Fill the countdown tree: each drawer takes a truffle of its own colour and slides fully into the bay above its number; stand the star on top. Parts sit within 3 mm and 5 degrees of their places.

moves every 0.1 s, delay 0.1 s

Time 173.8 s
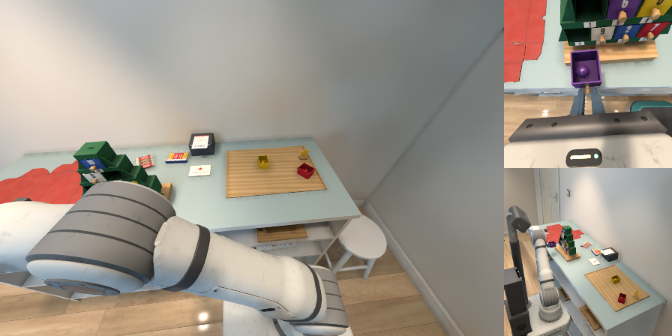C543 R367622310492583555599499514011e459546272

R493505528
R498502519
R499501510
hold
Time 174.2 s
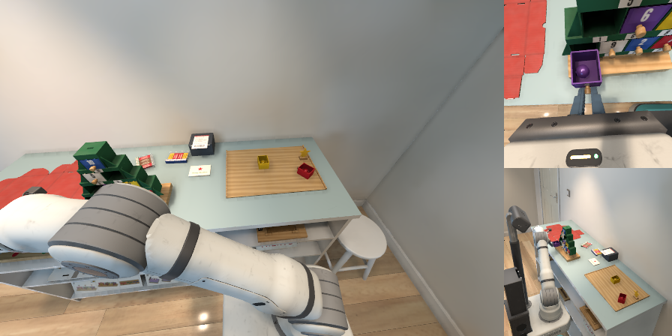C543 R364625320492583555599500514011e457549276

hold
R500499500
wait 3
R500500501501500500500
R500501503502501499500
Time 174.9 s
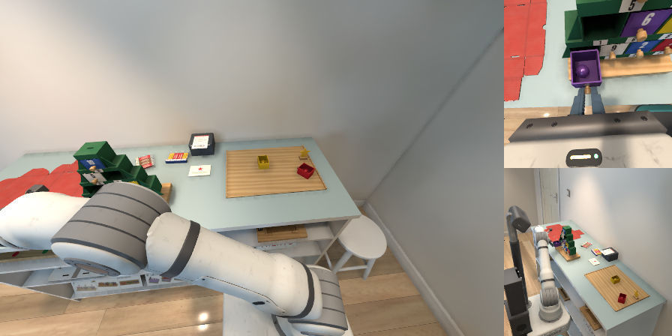C543 R363625320492583555599500514011e457549276

R499501505
R499501506
R500500506
R500499504
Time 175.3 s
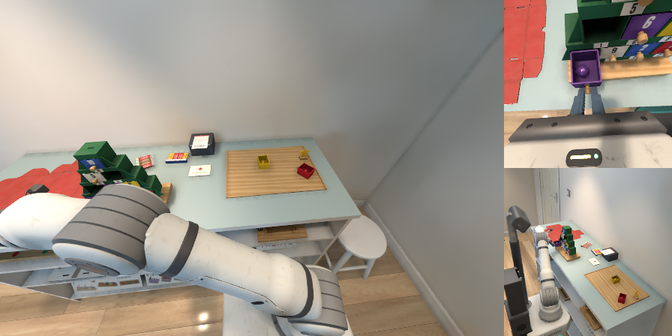C543 R363625322493582557599499513011e456550277

hold
hold
hold
R500501503
R499501508
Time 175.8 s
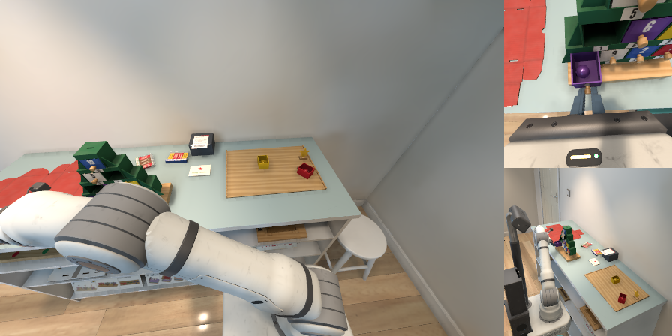C543 R363625323493582557599499513011e456550277

R498501517
R497500524
R496500528
R496500526
